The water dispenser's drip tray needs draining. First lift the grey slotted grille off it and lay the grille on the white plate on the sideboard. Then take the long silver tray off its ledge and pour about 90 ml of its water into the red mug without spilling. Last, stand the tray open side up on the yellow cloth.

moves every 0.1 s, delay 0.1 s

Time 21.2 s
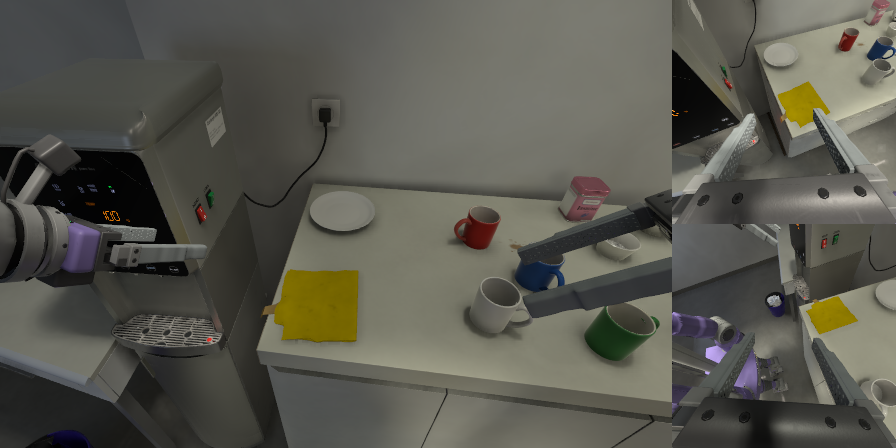C540 R544562302426565516541524588080e533560220 L447577332535564568590495458080e480566209

hold
R500496500 L500496500
R500489501e500490501 L500488501e501491501
R500482501501500500500e497481499 L500482501501500500500e502484501
R500483502e496479498 L500483502e504482500
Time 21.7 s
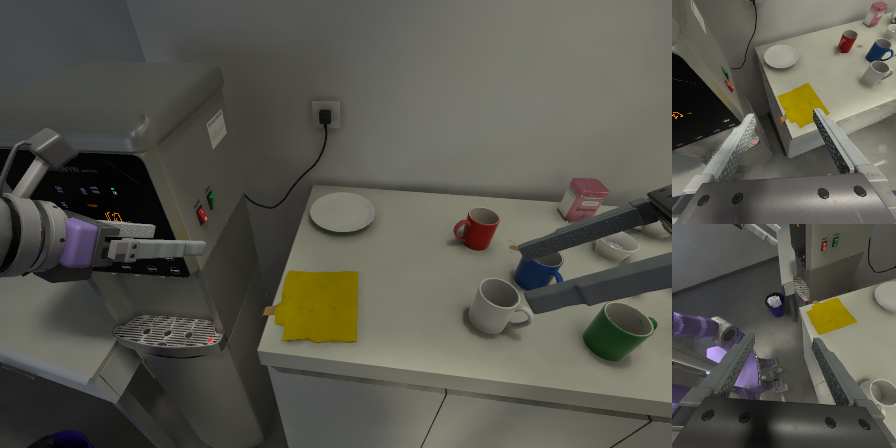C540 R544556300426565517540523589080e533556219 L447571330535564569591495458080e480562208

R501492503499500500500e496486498 L500492503499500500500e503489500
R500499499 L500500499
hold
L500499495500500500500
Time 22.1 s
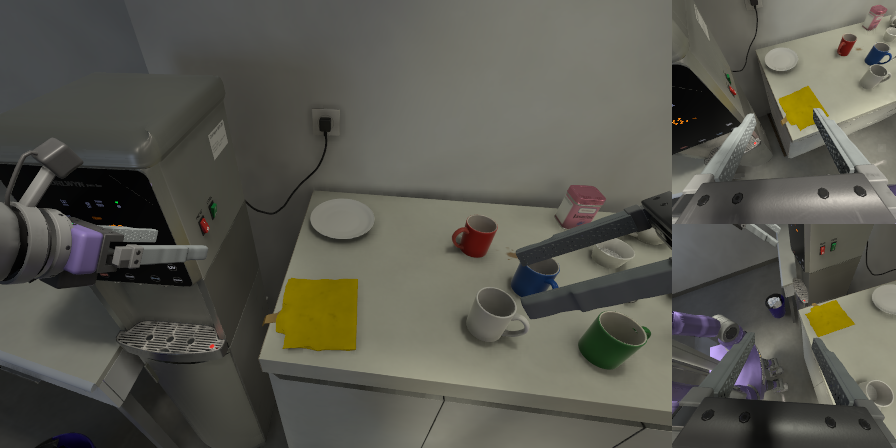C539 R544560303426565516540524589080e532558221 L446576332535564568591495459080e482565210

hold
hold
L497501506
L493502507500499500497
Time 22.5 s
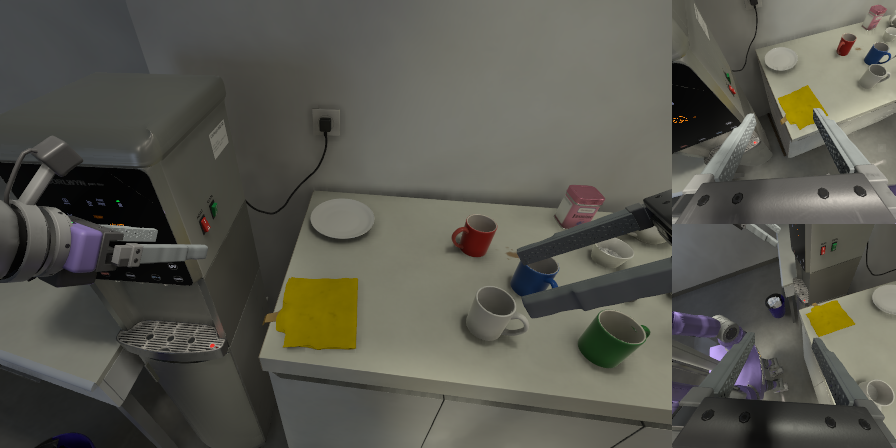C539 R541558299426565517541524588080e528557217 L443574330536565568590495457080e477563207

L487505513
L481508521499499500494
L475512530499498500500
L471517534499497500491
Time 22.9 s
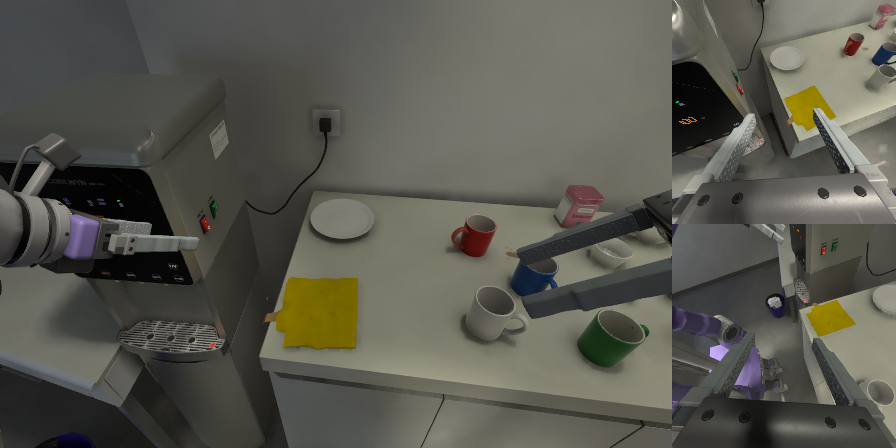C539 R541558299426565517541523588080e528557217 L435578339534565568591494459080e472560215

L472525529499497500500
L475533522499496500487
L479540515499496501500
L483545510500496502497
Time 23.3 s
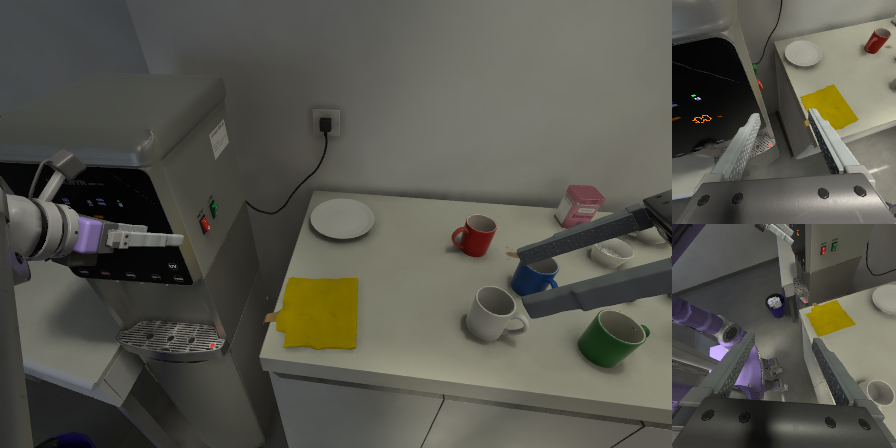C539 R541558299426565517541523588080e528557217 L423595350530566569593494465064e466557223

L484547507500496502500
L483547506499496501497
L483547505499496501500
L483547504499496502497
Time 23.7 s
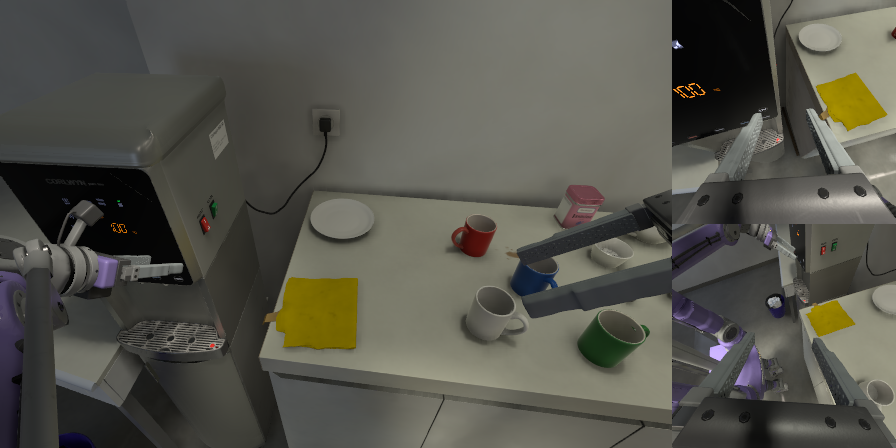C539 R541558299426565517541523588080e528557217 L416616353525567570595495470058e463556227

L482547504499496502500
L483548503498495501497
L483548503498495501500
L483547503499496502496
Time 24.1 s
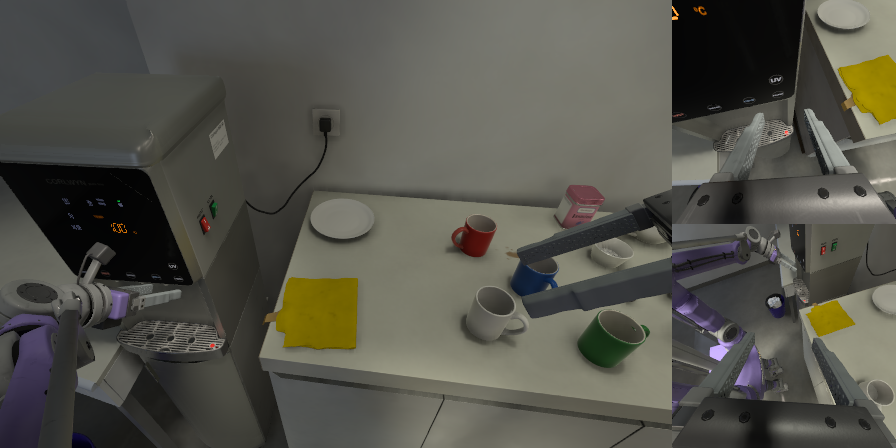C539 R541558299426565517541523588080e528557217 L409635354520568570597496476055e457556236

L483547503499496502500
L483547503499496501497
L482547503499496501500
L482547503498496501500
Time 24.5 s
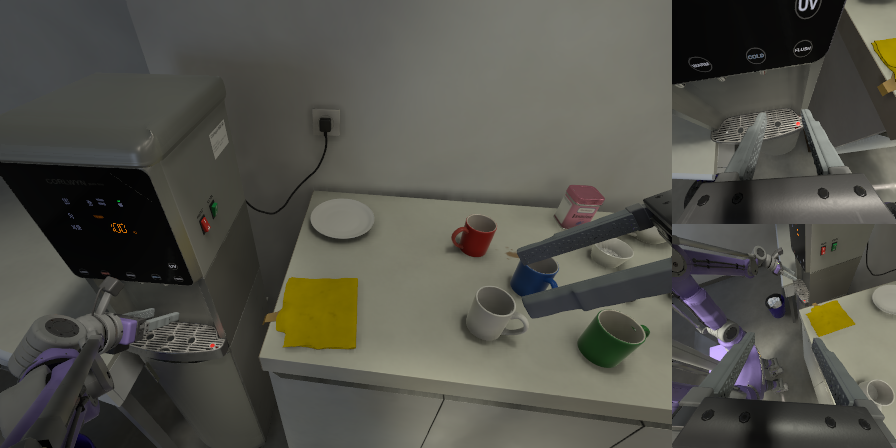C539 R541558299426565517541523588080e528557217 L401656356514569571598498482048e447557249

L483548503498496501500
L484547503499496502500
L484544504499496502500
L487539507498496501500
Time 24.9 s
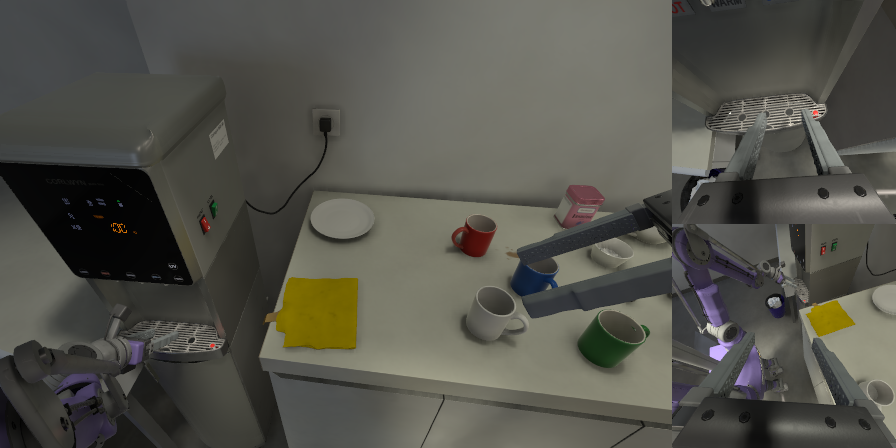C539 R541558299426565517541523588080e528557217 L393679358508570571599500489048e434564265

L493531513
L498522518
L500513516
L501507510
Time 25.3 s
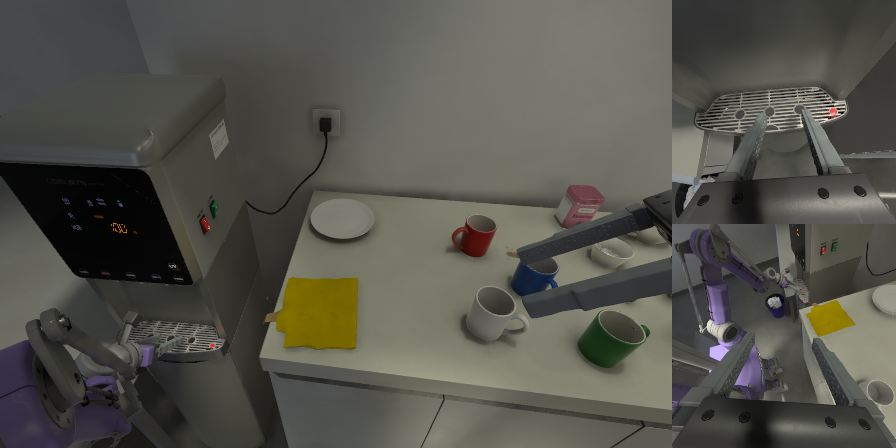C539 R541558299426565517541523588080e528557217 L392687364507571570600500490048e427571274

L501503504
hold
L500500500
hold
L500500501
L500503503
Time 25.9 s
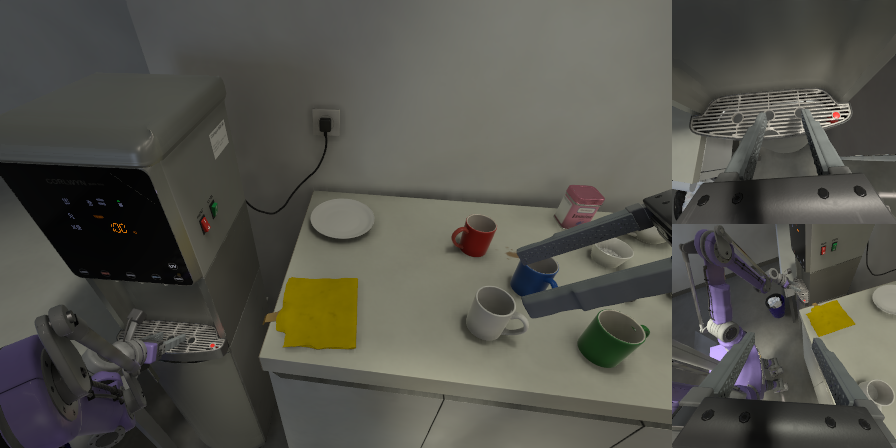C539 R541558299426565517541523588080e528557217 L393688365507571570600500490048e427571275

L501508506
L501513510
L501516513
L500515512501499500500
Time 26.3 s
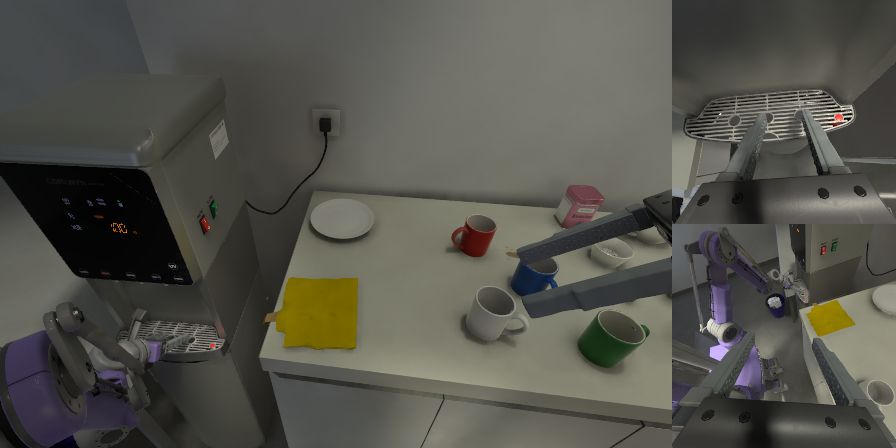C539 R541558299426565517541523588080e528557217 L393693369507571570600500490048e425575280

L500512508
L501510503
L501508501
L500507500
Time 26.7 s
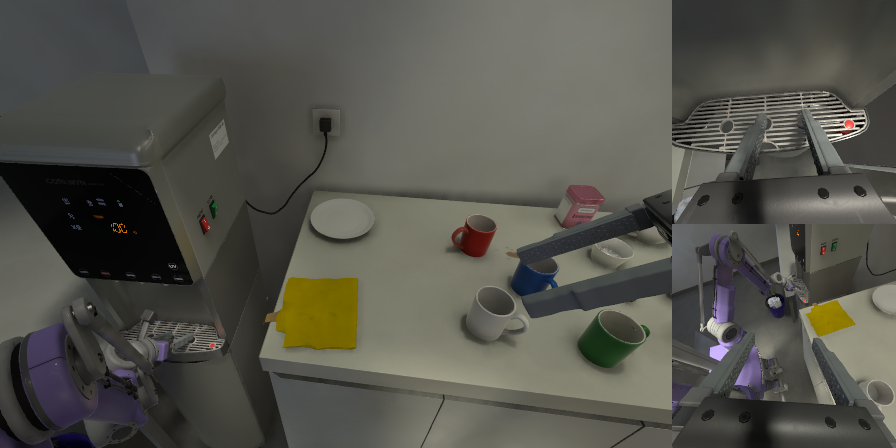C539 R541558299426565517541523588080e528557217 L393698371507570571600500491048e423579284

L499507500
hold
L500502500
L500502500499500500497
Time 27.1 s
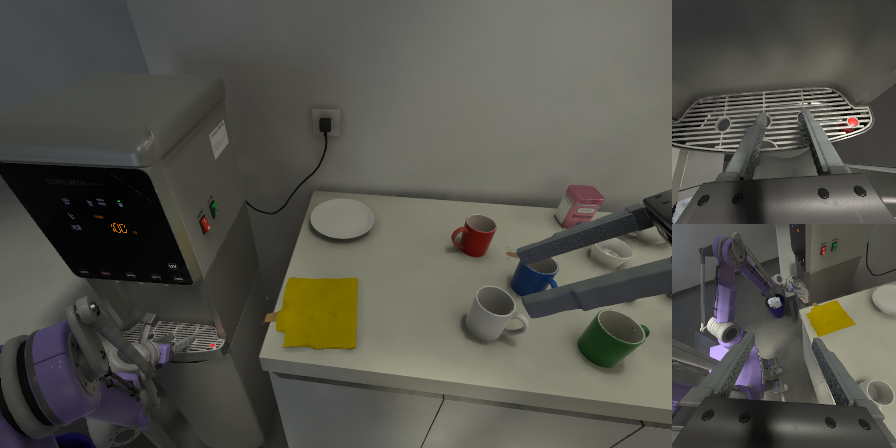C539 R541558299426565517541523588080e528557217 L393700372506570571600500491048e422580285

hold
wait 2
L500502501500500500497
hold
hold
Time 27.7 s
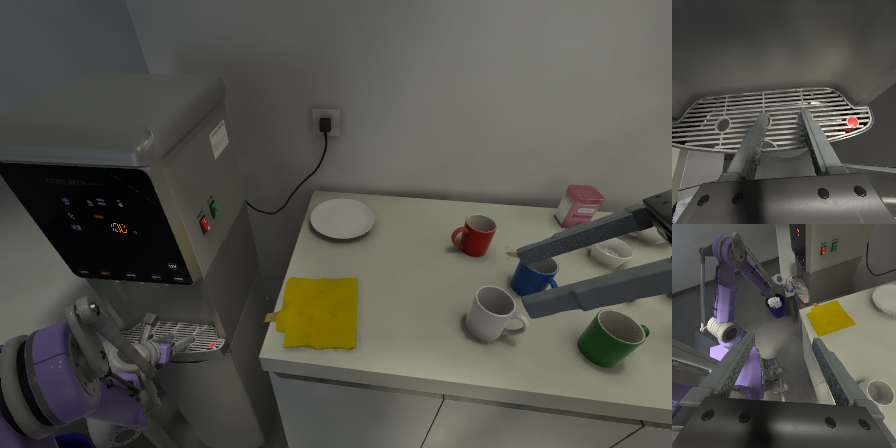C539 R541558299426565517541523588080e528557217 L393700371506570571600500491045e422580285

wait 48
L500500501
L500498501
hold
L500500500499500500497
hold
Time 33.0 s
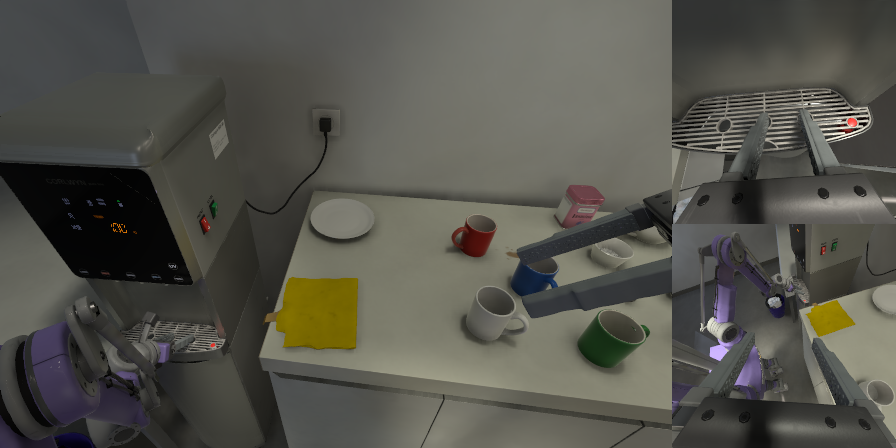C539 R541558299426565517541523588080e528557217 L393699372507570571600500491043e423580285

hold
hold
hold
L500498500
L500494500500500500497
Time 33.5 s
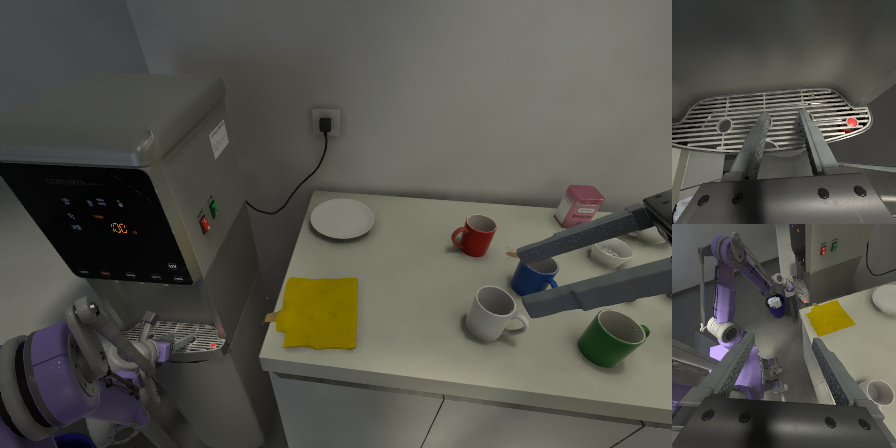C539 R541558299426565517541523588080e528557217 L393699372507571570600500491041e423579284

L500489499500500500496
L500485499500500500508
L500478499
L500472497501500500508
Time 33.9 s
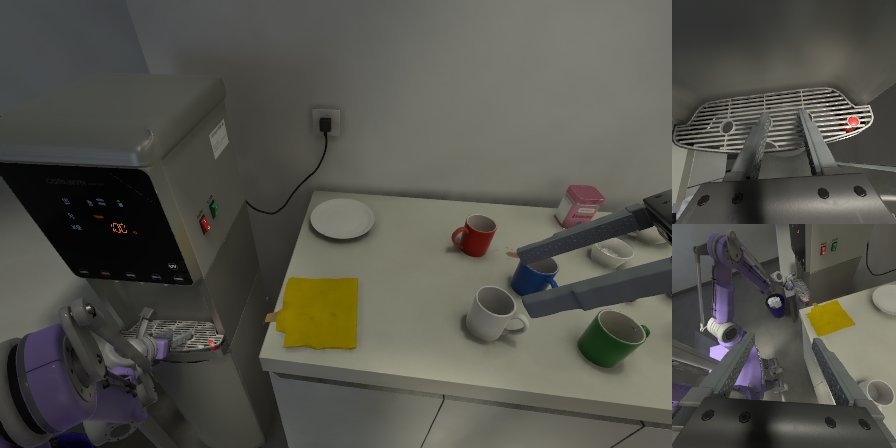C539 R541558299426565517541523588080e528557217 L393693371507571570600500491038e426575280

L500471493
L501472488
L503472478500500500497
L506471468
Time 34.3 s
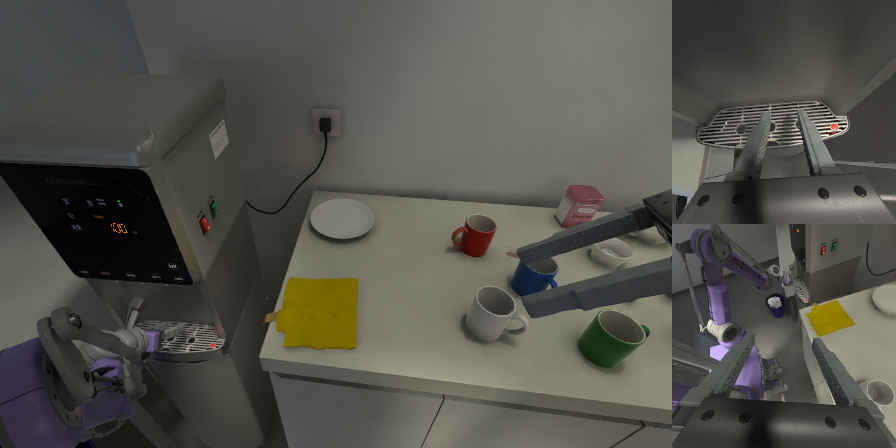C539 R541558299426565517541523588080e528557217 L393680367507571571600500491034e432566269

L513471471500500500497
L511482485
L504495497500500500497
hold
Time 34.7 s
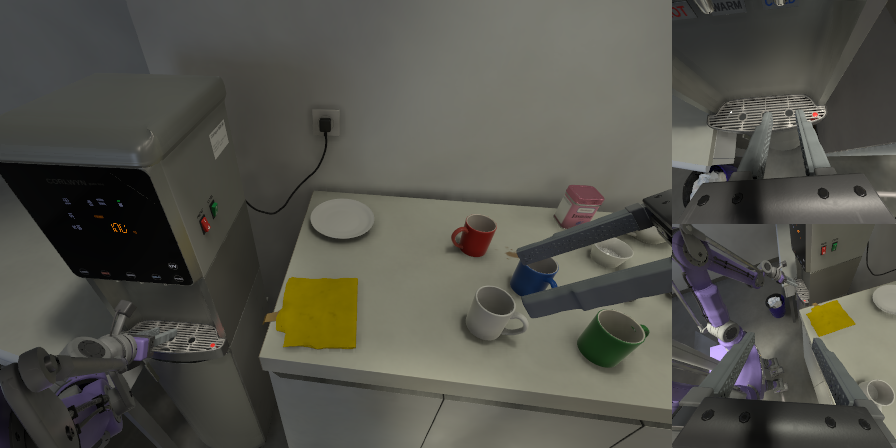C539 R541558299426565517541523588080e528557217 L397670357506571570600500491028e439561259

L499501500500500500497
L500500499
L501499499500500500497
hold
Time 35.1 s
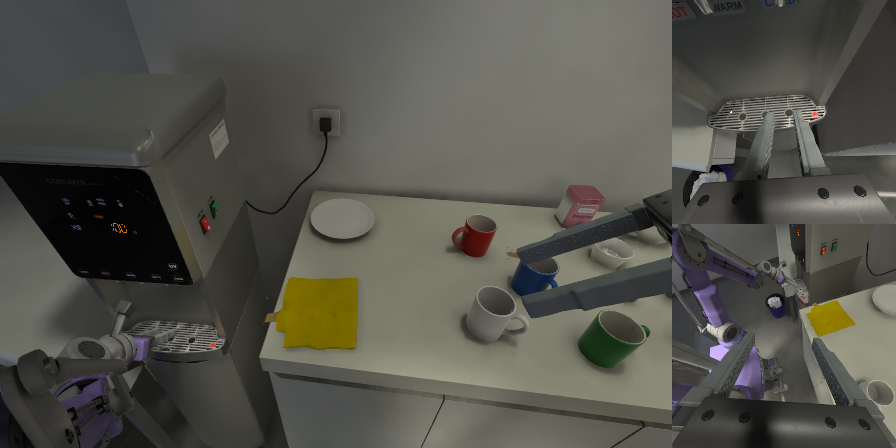C539 R541558299426565517541523588080e528557217 L397671357506571570600500491022e440561259

L500501501500500500497
hold
L500500500500500500497
hold
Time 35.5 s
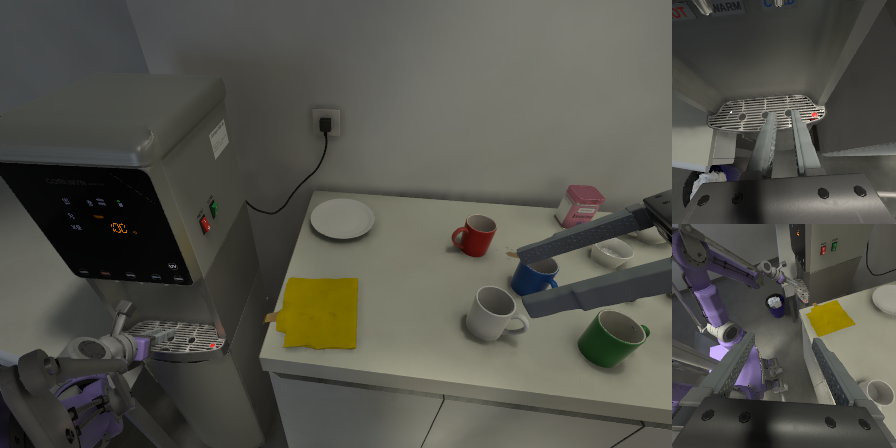C539 R541558299426565517541523588080e528557217 L397671357506571570600500491016e439561259

L500500500500500500497
L499500500
L499500500500500500497
L500500500
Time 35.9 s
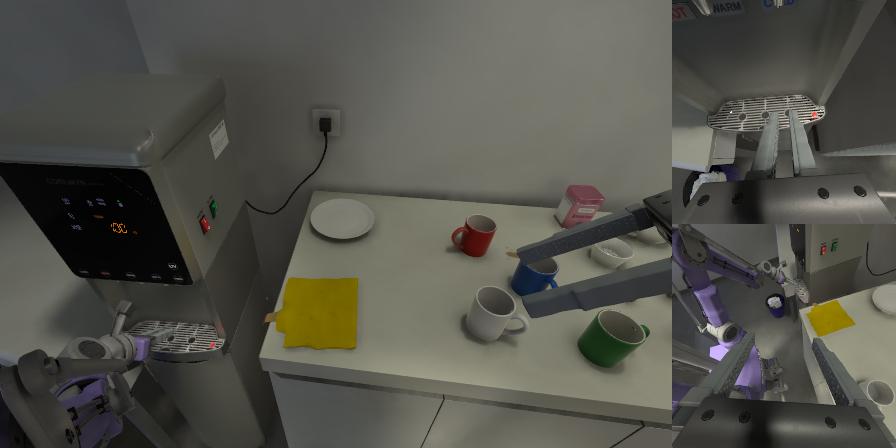C539 R541558299426565517541523588080e528557217 L397671357506571570600500491010e439561259

L500500500500500500497
hold
L500500500500500500540
L499503502500500500540
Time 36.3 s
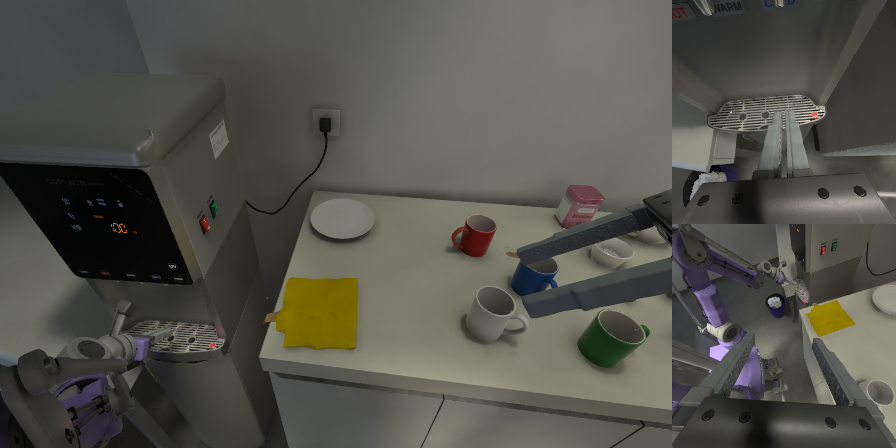C539 R541558299426565517541523588080e528557217 L397671357506571570600500491007e439561259

L498507504500500500540
L496515510
L494523515
L492529519
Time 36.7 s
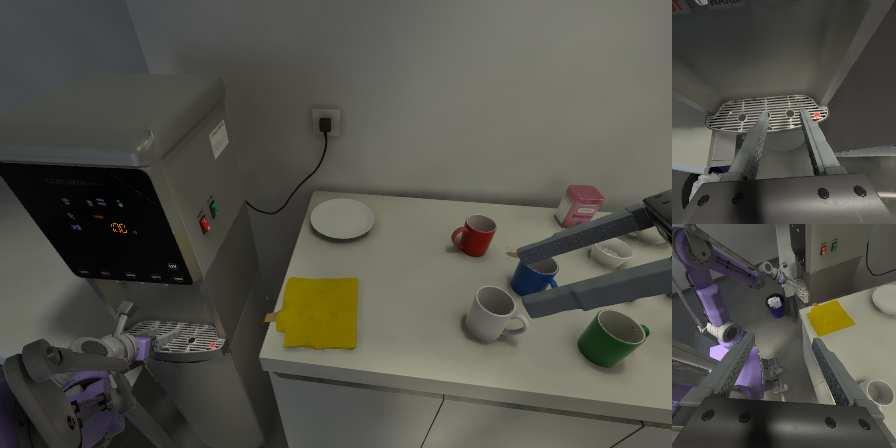C539 R541558299426565517541523588080e528557217 L396676361506571570600500491047e434564266

L491531520
L494529518
L497525513
L500522509
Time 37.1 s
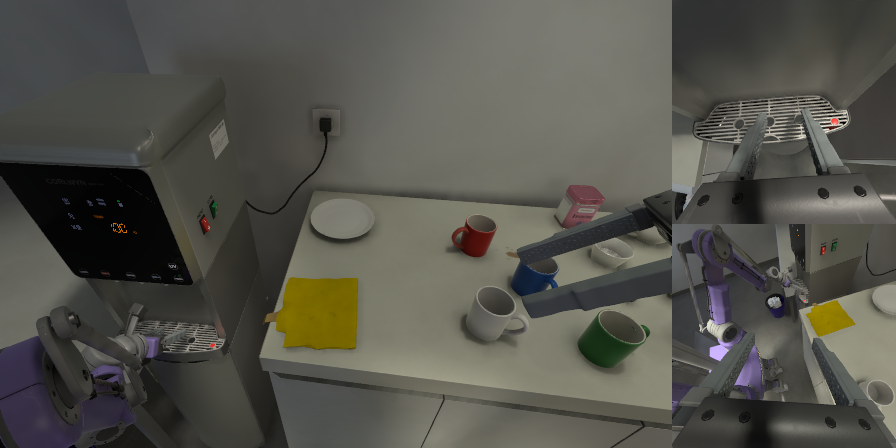C539 R541558299426565517541523588080e528557217 L393689369506571571600500491047e426573278

L501519507
L500515505
L500511503
L500509501
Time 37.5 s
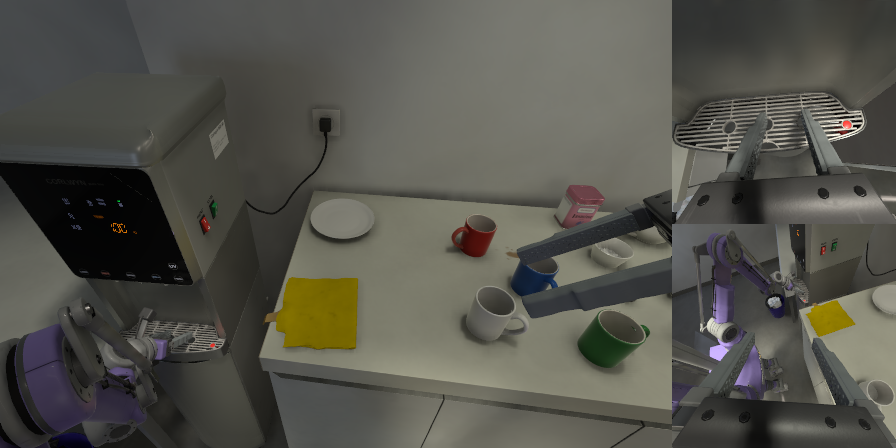C539 R541558299426565517541523588080e528557217 L393696371506571570600500491047e423578283

L500507500
L500504500
L500502500
hold
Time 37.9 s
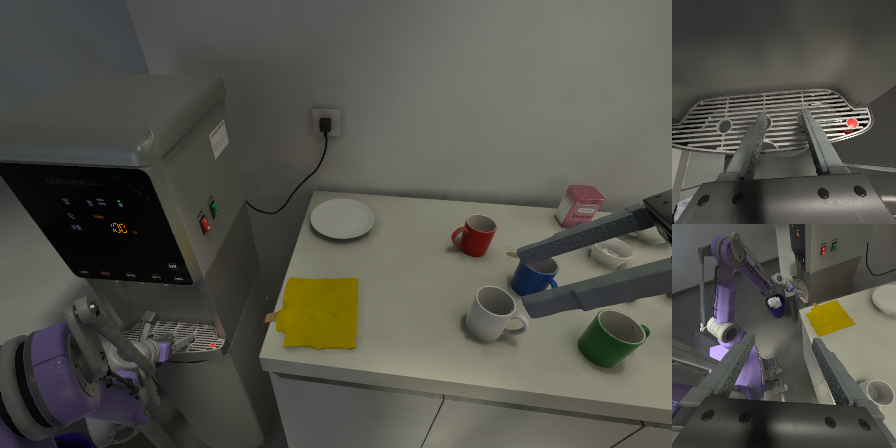C539 R541558299426565517541523588080e528557217 L393699372506571570600500491047e423580285

L500500499500501500497
L500500500500501500496
hold
L500500500
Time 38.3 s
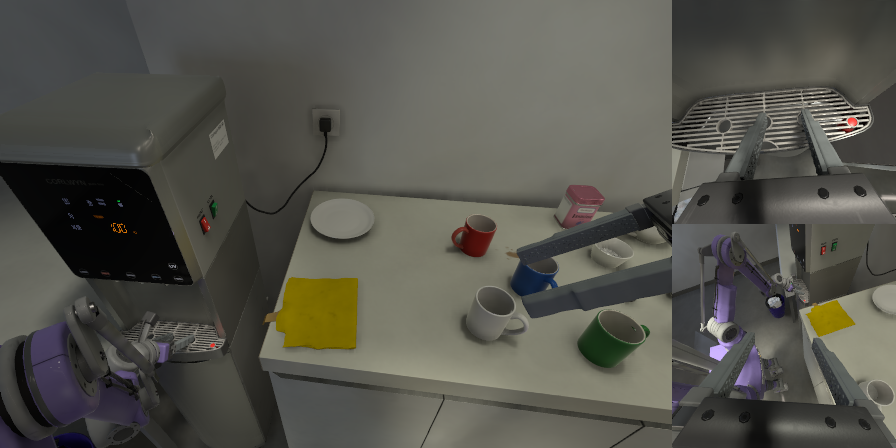C539 R541558299426565517541523588080e528557217 L393699372507571570599500490047e422580285

hold
hold
hold
L500500500500500500497
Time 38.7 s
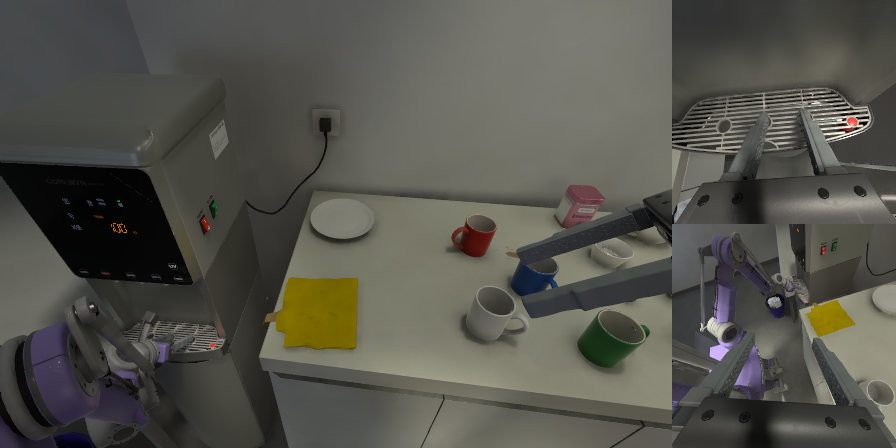C539 R541558299426565517541523588080e528557217 L393699372507571570599500490043e422580285

hold
L500501500500500500497
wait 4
L500500500
L500499500
L500498500
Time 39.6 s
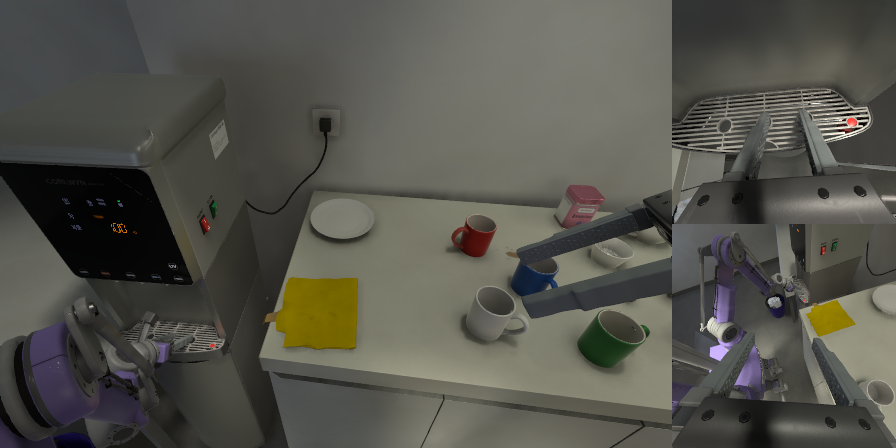C539 R541558299426565517541523588080e528557217 L393699371507571570600500490040e423579284

L500496500
L500494500
L500493500
L500491499
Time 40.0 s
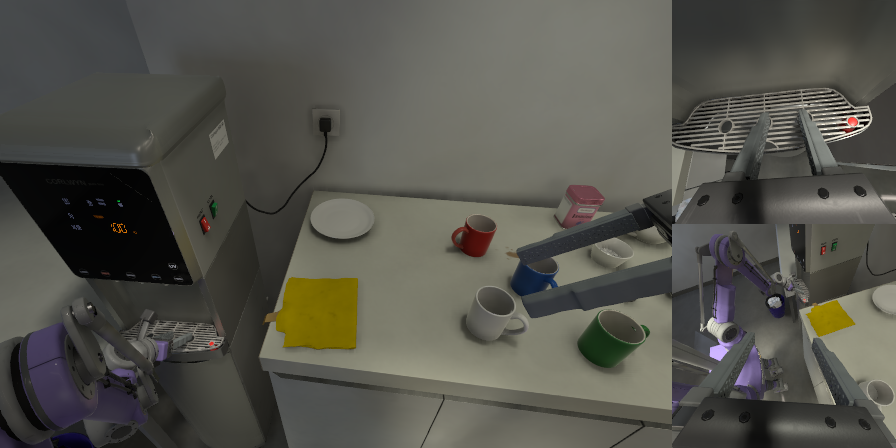C539 R541558299426565517541523588080e528557217 L393696371507571570600500490040e424578283

L500489499
L500490499
L500492499500500500497
L500495500
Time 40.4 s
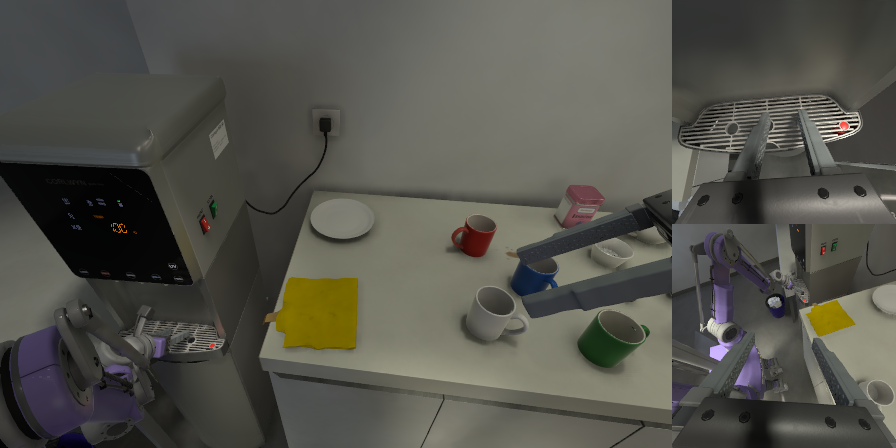C539 R541558299426565517541523588080e528557217 L393692371507571570599500490038e425575280

hold
L500500500500500500497
hold
L500500500500500500497
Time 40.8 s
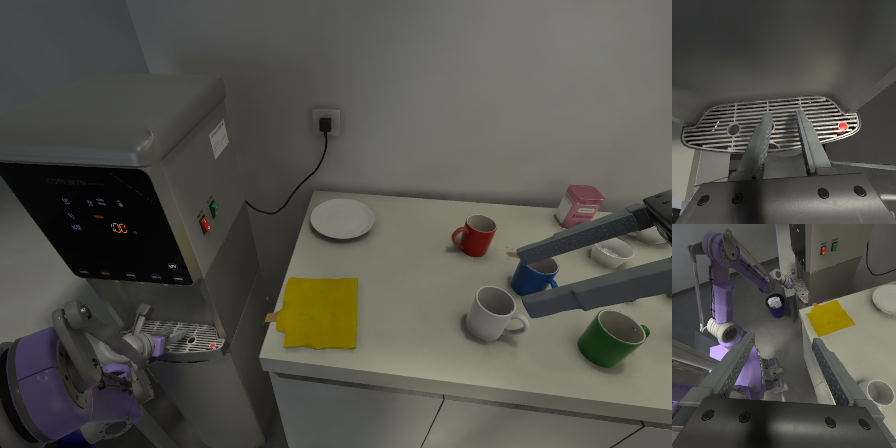C539 R541558299426565517541523588080e528557217 L393691371507571570599500490032e426575280

hold
L500500500500500500497
hold
L500500500500500500497
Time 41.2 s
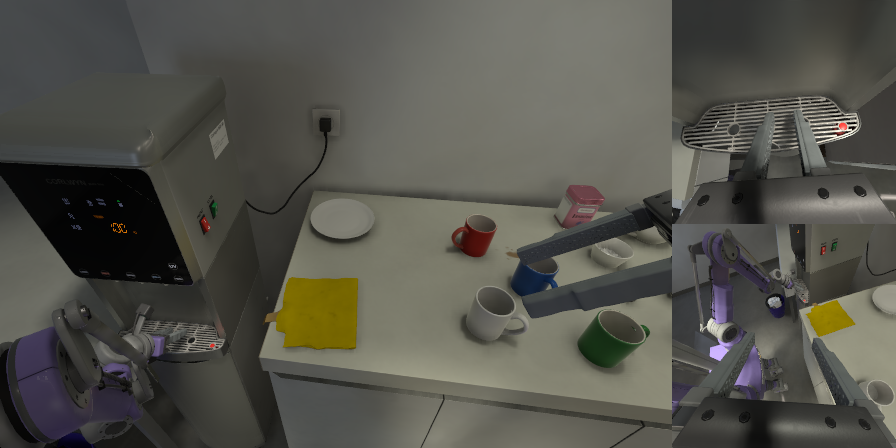C539 R541558299426565517541523588080e528557217 L393691371507571570599500490026e426575280

hold
L500500500500500500497
hold
L500500500500500500497
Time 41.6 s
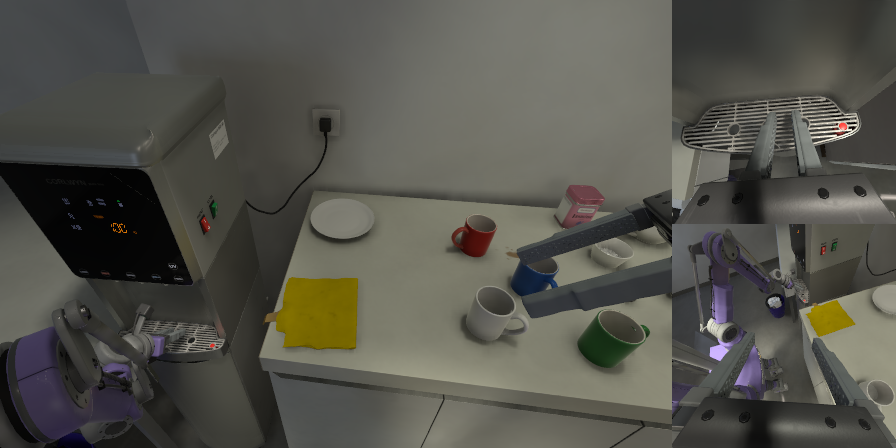C539 R541558299426565517541523588080e528557217 L393691371507571570599500490020e426575280

hold
L500500500500500500497
hold
L500500500500500500497
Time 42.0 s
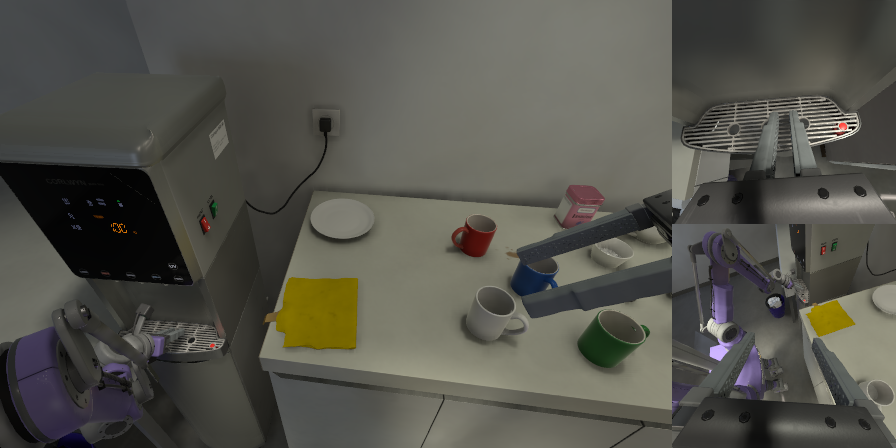C539 R541558299426565517541523588080e528557217 L393691371507571570600500490014e426575280

hold
L500500500500500500497
hold
L500500500500500500497
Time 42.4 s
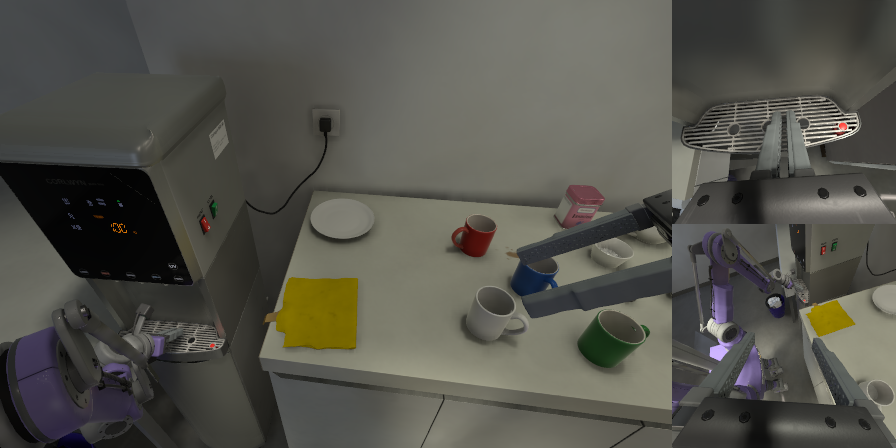C539 R541558299426565517541523588080e528557217 L393691371507571570599500490007e426575280

hold
L500500500500500500540
L500500500500500500540
L500500500500500500540
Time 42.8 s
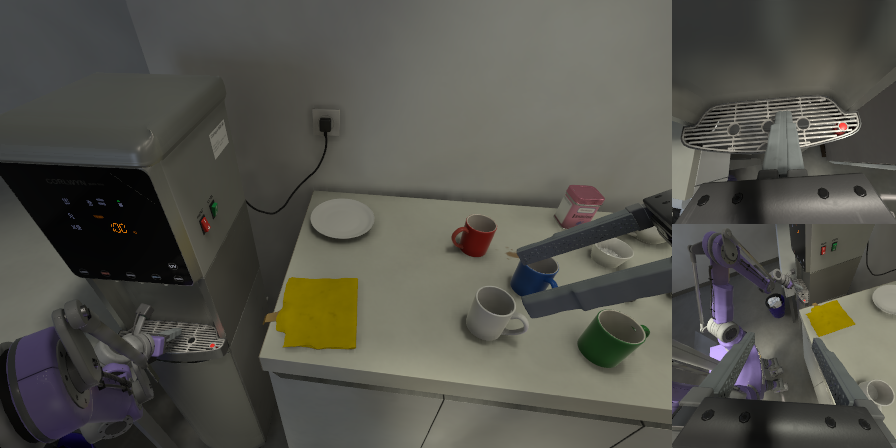C539 R541558299426565517541523588080e528557217 L393691371507571570600500490012e426575280

L500500500500500500535
hold
hold
hold
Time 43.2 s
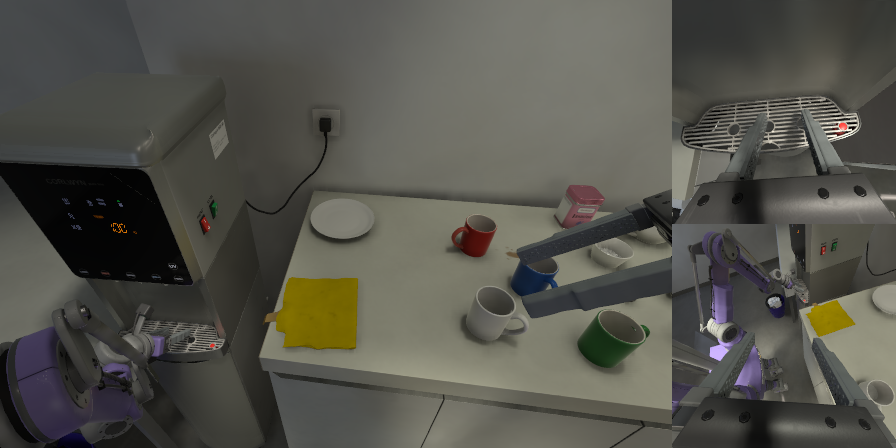C539 R541558299426565517541523588080e528557217 L393691371507571570600500490047e426575280

L500503500
L500507501
L500510501
L500511501
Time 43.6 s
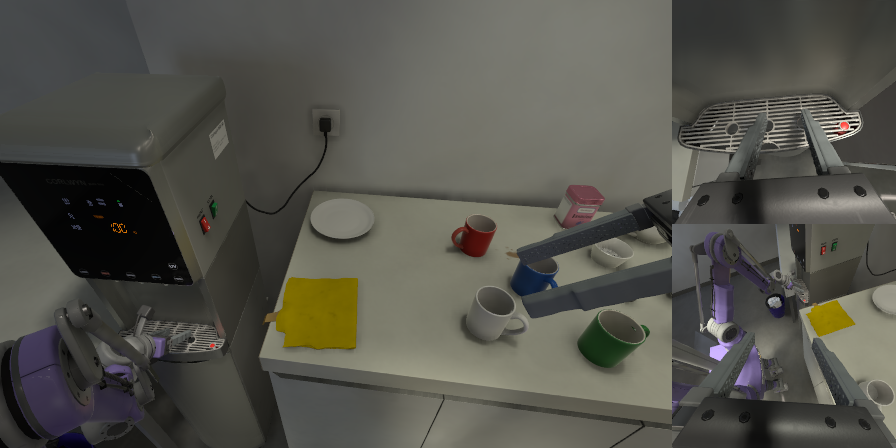C539 R541558299426565517541523588080e528557217 L393695371507571570600500490047e424576282

L501509500
L500508500
L500506500
L500505500
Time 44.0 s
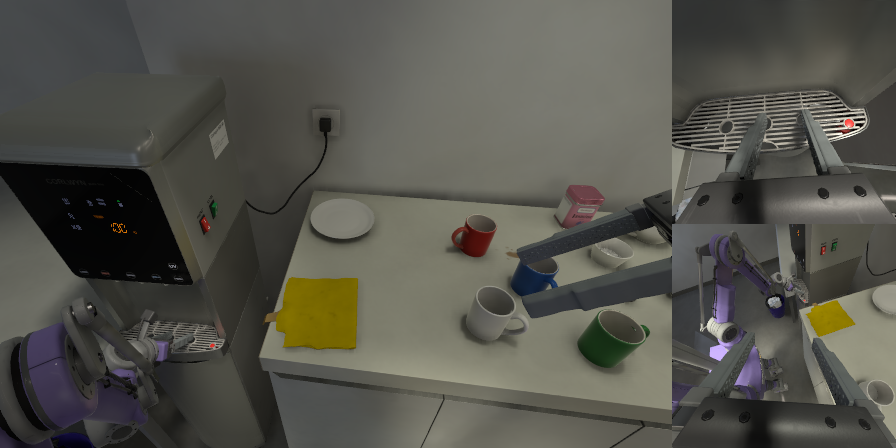C539 R541558299426565517541523588080e528557217 L393698371507571570600500490047e423579284

L500504500
hold
hold
L500499500500500500497
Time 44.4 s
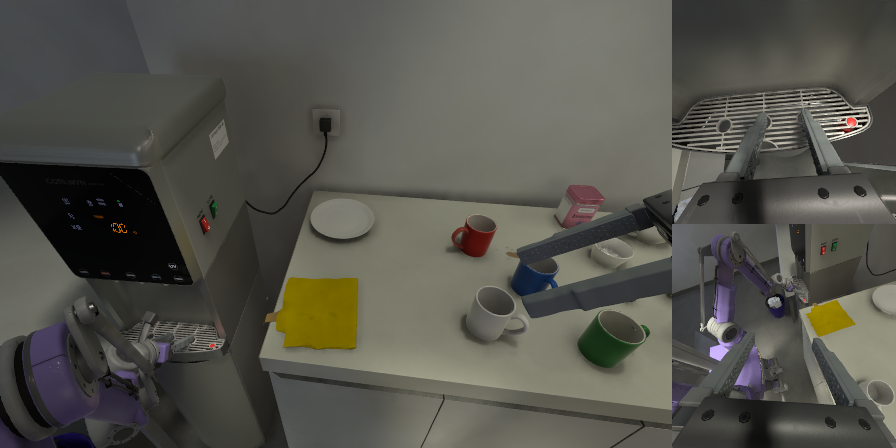C539 R541558299426565517541523588080e528557217 L393699371507571570600500490047e423579284

hold
L500500500
L500500500500500500497
hold
